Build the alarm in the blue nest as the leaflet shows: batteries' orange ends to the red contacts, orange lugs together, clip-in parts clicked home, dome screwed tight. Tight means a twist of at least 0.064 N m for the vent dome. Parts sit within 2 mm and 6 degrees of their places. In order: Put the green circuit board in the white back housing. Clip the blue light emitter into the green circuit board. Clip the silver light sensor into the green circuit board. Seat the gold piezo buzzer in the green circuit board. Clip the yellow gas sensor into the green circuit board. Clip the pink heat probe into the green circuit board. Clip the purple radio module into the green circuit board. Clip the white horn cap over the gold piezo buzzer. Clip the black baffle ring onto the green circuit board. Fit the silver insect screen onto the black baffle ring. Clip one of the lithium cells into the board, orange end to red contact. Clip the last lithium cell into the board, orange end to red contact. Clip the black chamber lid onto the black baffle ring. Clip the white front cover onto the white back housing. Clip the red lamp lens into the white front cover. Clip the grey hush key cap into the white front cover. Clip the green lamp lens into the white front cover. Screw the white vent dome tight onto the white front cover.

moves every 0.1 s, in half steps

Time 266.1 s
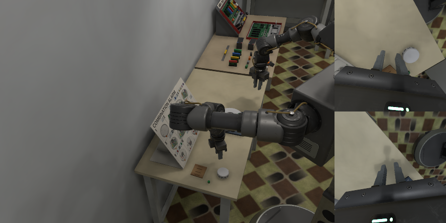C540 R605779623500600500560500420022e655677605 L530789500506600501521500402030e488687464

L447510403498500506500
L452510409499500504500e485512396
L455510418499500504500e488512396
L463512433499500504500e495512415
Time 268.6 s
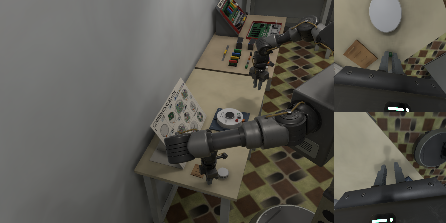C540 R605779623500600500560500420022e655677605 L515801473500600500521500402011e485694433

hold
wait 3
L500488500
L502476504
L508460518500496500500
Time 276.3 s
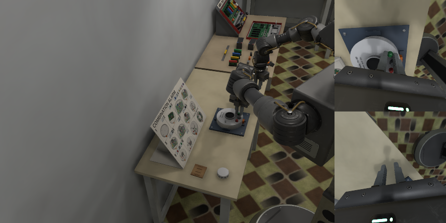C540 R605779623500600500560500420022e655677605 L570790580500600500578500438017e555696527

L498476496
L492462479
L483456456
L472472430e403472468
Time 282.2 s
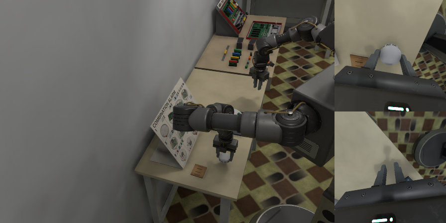C540 R605779623500600500560500420022e655677605 L538791503500600500591500460057e493693474

L525484605500462500500
L525484605500460500500
L525484605500460500500
L528484605501462501500e548490569
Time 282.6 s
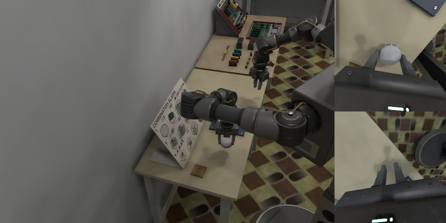C540 R605779623500600500560500420022e655677605 L543787524500600499599500486057e501691490

L528482607501460501500e554490569
L526484606501460501500e557490566
L526484606501460499500e559492563
L525484605501462499500
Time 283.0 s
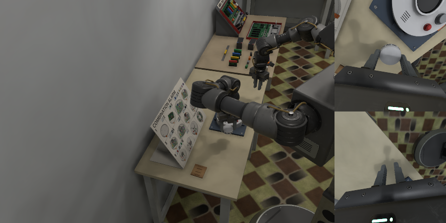C540 R605779623500600500560500420022e655678605 L549784546500600500599500515057e513690504

R500498500 L525482605501462501500
L526484600501462501500
L526486595501464501500
L521488585501470501500
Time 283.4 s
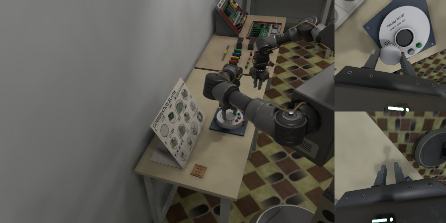C540 R605779623500600500560500420022e655677605 L554781567500600500591500540057e529690516

L514500566501476501500
L509510548501482501500
L506518527500490500500
L504516511500496500500
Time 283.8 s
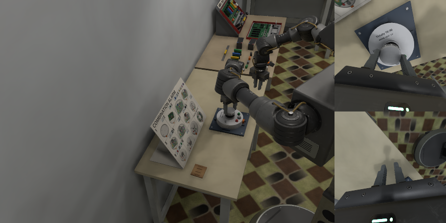C540 R605779623500600500560500420022e655677605 L557782577500600500585500552057e541692523

L500510503
L497504500
hold
hold
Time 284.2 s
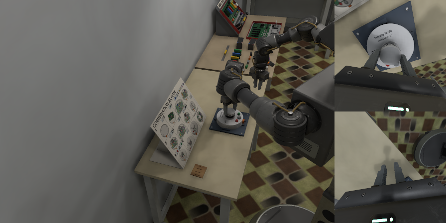C540 R605779623500600500560500420022e655677605 L557784578500600500585500553057e542693523

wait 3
L500504500
L500510500
L500512500
L500508500
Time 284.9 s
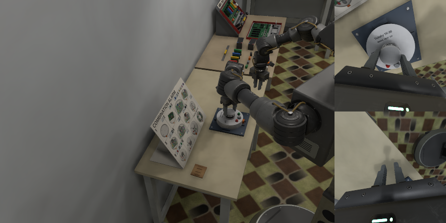C540 R605779623500600500560500420022e655677605 L556785578500600500585500553057e543694523

L500506500
L501508499
L501508499
L501506501
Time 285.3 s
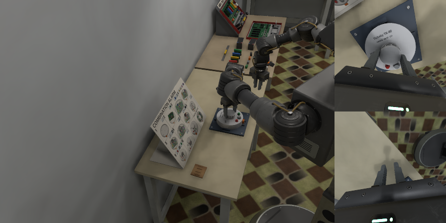C540 R605779623500600500560500420022e655677605 L557787578500600500585500553057e543695523

L499504501
hold
hold
L497504500500520500500
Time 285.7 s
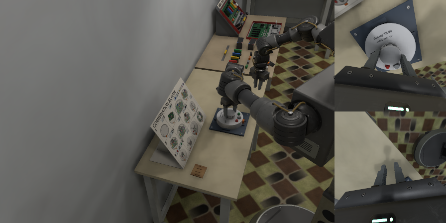C540 R605779623500600500560500420022e655677605 L557787578500600500585500552057e544695523

L499504501500544500500
L499504501500572500500e503482503
L499504501500594500500
L499504501500604500500
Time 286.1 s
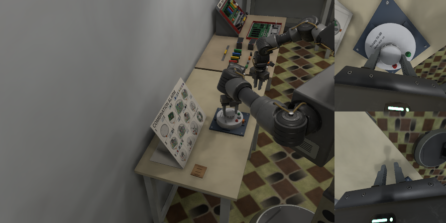C540 R605779623500600500560500420022e655678605 L557787578500600500600500501057e544692524

L499504501500608500500
L499504501500606500500
L499504501500606500500e504494504
L500504503500608500500
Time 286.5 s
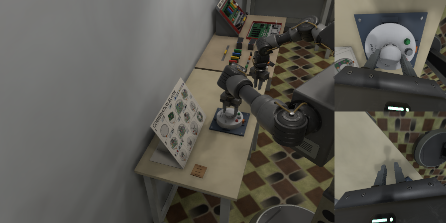C540 R605779623500600500560500420022e655677605 L557787578500600500574500433057e545688524

L500504503500608500500e503500500
L501504501500608500500e501502499
L501504501500606500500e500506500
L501504501500606500500e501504501
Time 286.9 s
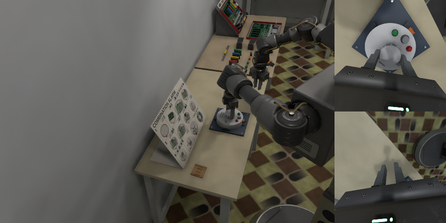C540 R605779623500600500560500420022e655677605 L557787578500600500509500400057e545688525

L503504500500608500500e500504500
L503504500500608500500
L503504500500606500500e500502500
L503504500500608500500e500506500
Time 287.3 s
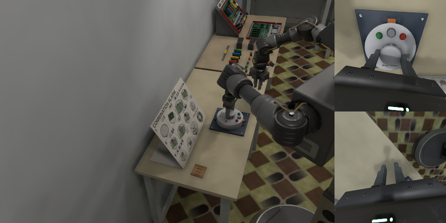C540 R605779623500600500560500420022e655677605 L557787578500600500439500421057e545688525

L501504499500606500500
L501504499500608500500e500502500
L501504499500608500500e499506499
L501504499500608500500e499506499
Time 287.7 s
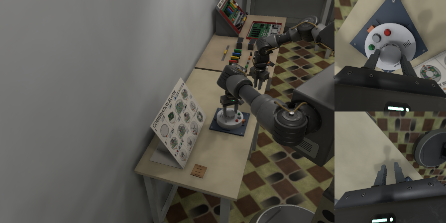C540 R605779623500600500560500420022e655677605 L557787578500600500401500484057e545688524

L500504497500606500500e499500499
L500504497500608500500e499500499
L500504497500608500500e499504501
L500504497500608500500e499504499
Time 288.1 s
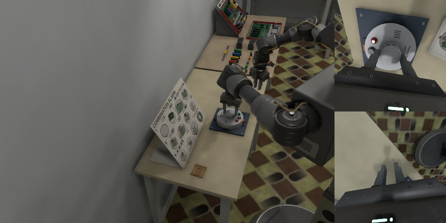C540 R605779623500600500560500420022e655677605 L557787578500600500417500556057e545688524

L500504497500606500500e500504503
L497504497500606500500e499506501
L497504497500602500500
L497504497500584500500e502496504
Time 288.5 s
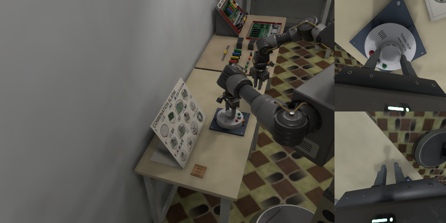C540 R605779623500600500560500420022e655677605 L557787578501600500475500597057e545688524

L499504499501564501500e499500501
L499504499501534501500
L499504499500514500500
hold
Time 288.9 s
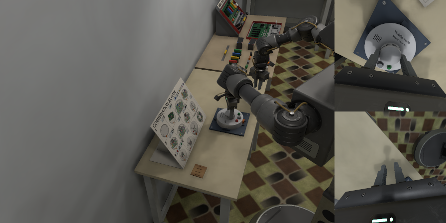C540 R605779623500600500560500420022e655677605 L557787578500600500496500600057e545687525

hold
L499502499500500500507
L499500499500500500513
hold
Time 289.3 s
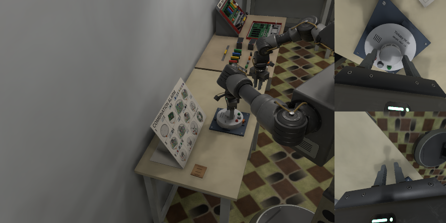C540 R605779623500600500560500420022e655677605 L557788578500600500497500600070e545687525

hold
hold
L500498500500496500500
L500498500500482500500
L500500500500462500500
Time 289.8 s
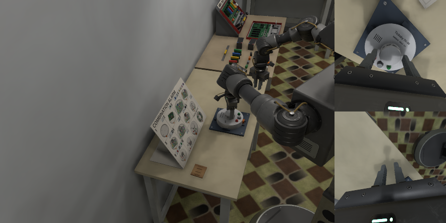C540 R605779623500600500560500420022e655677605 L557787578500600500492500600070e545688524

L501500501500436500500
L499500501500416500500
L499500501500406500500
L499500499500406500500
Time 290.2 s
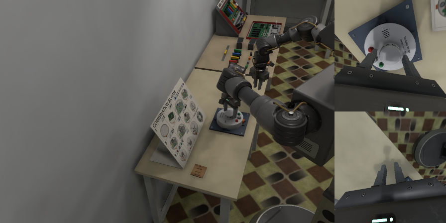C540 R605779623500600500560500420022e655677605 L557787578500600500442500581070e544691524

L501500499500406500500
L501500499500408500500
L500500500500424500500
L500500500500444500497
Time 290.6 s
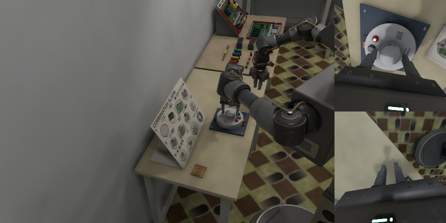C540 R605779623500600500560500420022e655677605 L557787578500600500405500532070e543695523

L500500500499470501500
L500500500500490500500
L501500499500500500497
L500500500500500500497
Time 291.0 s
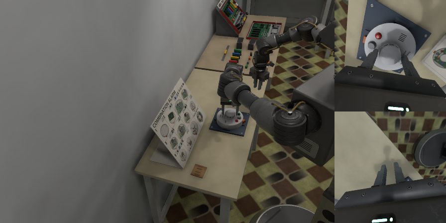C540 R605779623500600500560500420022e655677605 L557787578500600500402500518066e543696523

L500500500
L500500500500500500497
hold
L501500499500500500497
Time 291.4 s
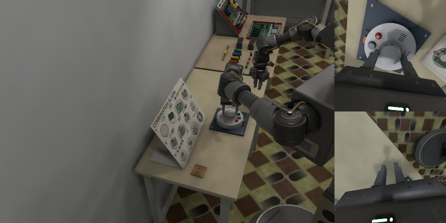C540 R605779623500600500560500420022e655677605 L557787578500600500402500518061e544696523

hold
L500500500500500500497
hold
L500500500500500500497
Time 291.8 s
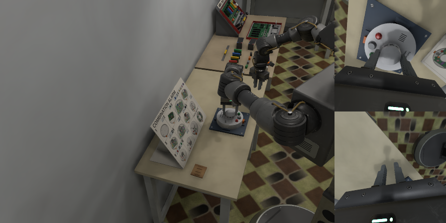C540 R605779623500600500560500420022e655677605 L557787578500600500402500518056e544696523

hold
hold
L500502500500518500500
L500504500500538500500
L500504500500562500500
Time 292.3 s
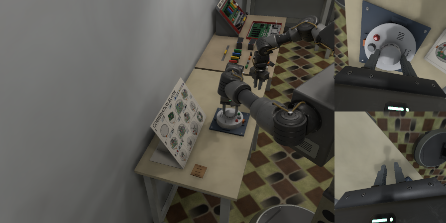C540 R605779623500600500560500420022e655677605 L557787578500600500406500535056e544695523

L500504500500578500500
L500504500500588500500
L500504500500590500500
L500504500500590500500
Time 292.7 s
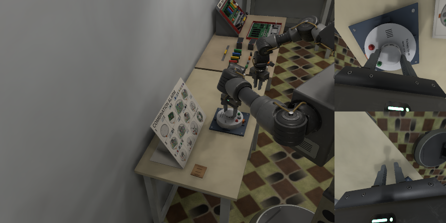C540 R605779623500600500560500420022e655677605 L557787578500600500443500582056e544692524

L500504500500586500500
L500504500500572500500
L500504500500556500500
L499504499500532500500
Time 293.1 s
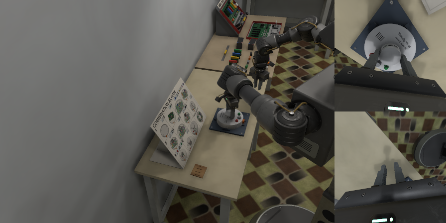C540 R605779623500600500560500420022e655677605 L557788578500600500483500599058e545689525

hold
hold
hold
L501500499
L501500499500502500515
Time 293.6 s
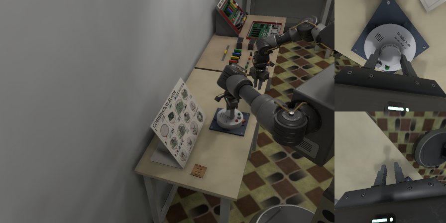C540 R605779623500600500560500420022e655677605 L557788578500600500486500599057e545688524

hold
hold
hold
hold
hold
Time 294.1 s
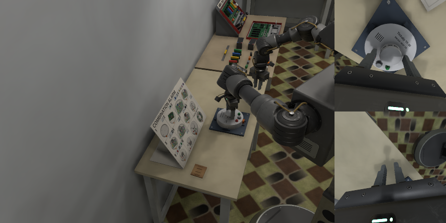C540 R605779623500600500560500420022e655677605 L557788578500600500487500599072e545688524

L499488501
L500474497
L499454483
L498446463
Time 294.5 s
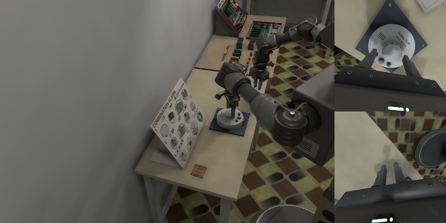C540 R605779623500600500560500420022e655677605 L557781576500600500487500599072e542684524

L496458432
L497482404
L497498385
L497502383
